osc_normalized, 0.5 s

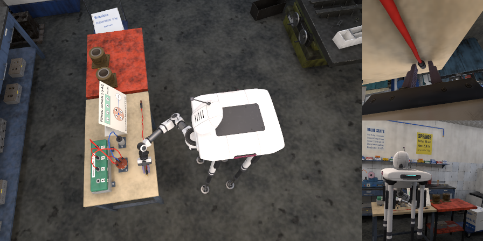R 643 83 19, -1 72 -69, -100 -1 0, 29. Base. Camera 352 579 2018, -2 -42 -91, -99 12 -3

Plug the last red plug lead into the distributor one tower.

[0.005, 0.004, -0.018, 0.003, 0.001, 0.009, 0.74, 0.000, 0.000, 0.000]
